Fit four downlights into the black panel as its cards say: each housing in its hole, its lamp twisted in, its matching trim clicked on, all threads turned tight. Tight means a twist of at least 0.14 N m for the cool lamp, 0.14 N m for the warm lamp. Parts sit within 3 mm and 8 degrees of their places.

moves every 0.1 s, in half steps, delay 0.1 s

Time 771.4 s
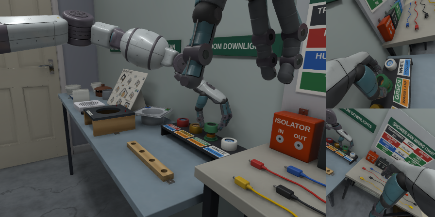C515 R522506318500600500586500551119t521486652i530630654m506630655e459458196 L546568451500600500406500533045t521477653i529411654m506411654e416479482

L500510500501500498500t504464490i500522494
L500522500502500496500t504463490i500523494m501513496
L500530500t504462489
L500528500
L500526500
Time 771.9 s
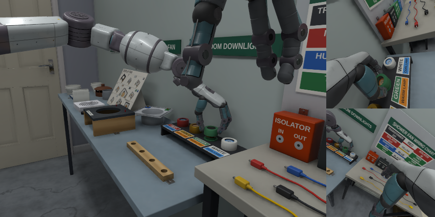C515 R522506318499600500586501551119t521486652i530630654m506630655e459458196 L546572451502600501406502533045t521476653i530411654m506411655e416481482

L500528500
L499530502e505512498
L500528500e504508497
L499538502e509512496
L499546502e508520498
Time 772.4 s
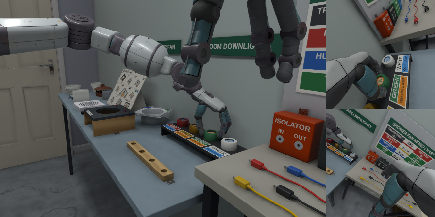C515 R522505318500600500586500551119t521486652i530630654m506630655e459457196 L546576451503600501406503533044t521476653i530411654m506411654e417483482

L499546502
hold
L499544502
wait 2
L499536502t502480497i500512498m500506499
L499526502500500500500t501500500i500501500m500501500
L499518502t500501500i500499500m500499500
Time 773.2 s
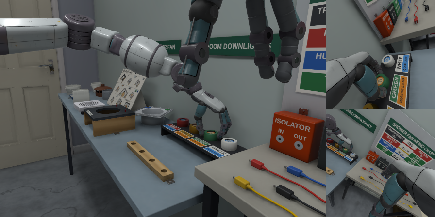C515 R521505318500600500586500551119t521486652i530630654m506630655e459457196 L546576451503600502406502533045t521477653i530411654m506411654e417483482

L499508502
L500500500t500499500i500499500m500499500
L500492500t500500499i500499500m500499500
L500490500t500503500i500495500m500495500
L500486500t500507500i499490500m500489500
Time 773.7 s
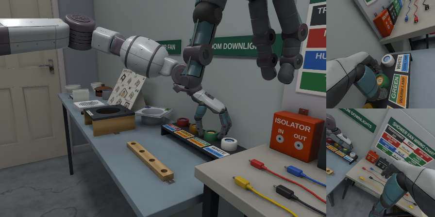C515 R522506318499600500586501551119t521486652i530630654m506630655e459457196 L546577451503600502406502533050t521480653i530409654m506409654e417483482

L500474500t500509500i499489500m500489500
Re498500499 L499462497t500509500i500489500m500489500e494472499
L496448482t500509500i500490500m500490500
L492444460t500509500i500490500m500490500
L488444433501500503500
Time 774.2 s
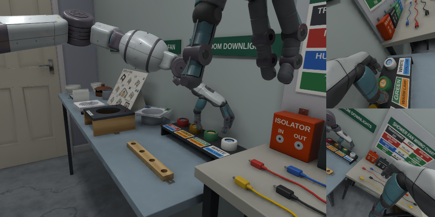C515 R522506318499600500586501551119t521486652i530630654m506630655e459457197 L545568449503600502406503533081t521493653i530392654m506392654e415476482

L487446414e510432473
L485448401e512428468
L484448398499500502500e514430465
L485450401e515436463
L484454407498500504500
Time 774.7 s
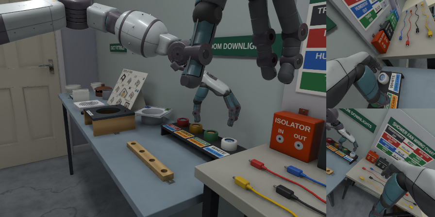C515 R522506318499600500586501550119t521486652i530630654m506630655e459457197 L542555429502600502406502533090t521497653i530387654m506387654e417462476

L487462427e510470478
L492472448e506498494
L496486473e501508503
Le501506503
L500498500
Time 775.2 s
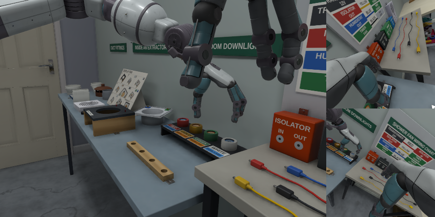C515 R522506318499600500586501551119t521486652i530630654m506630655e459457197 L540547412501600502405500533090t521497653i530387654m506387654e419455471

hold
hold
hold
hold
hold
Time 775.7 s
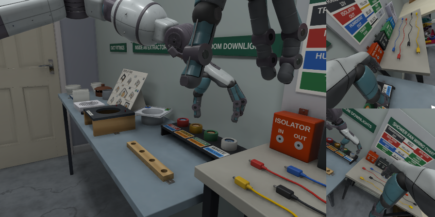C515 R522506318500600500586500551119t521486652i530630654m506630655e459457196 L540547412501600501405501533090t521497653i530387654m506387654e419455471

hold
hold
hold
hold
hold
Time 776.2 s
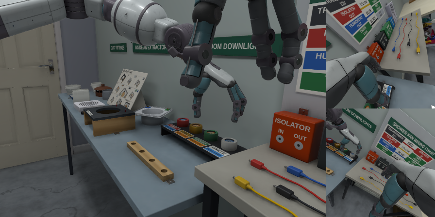C515 R522506318500600500586500551119t521486652i530630654m506630655e459457196 L540547413501600501405501533090t521497653i530387654m506387654e419455471

done
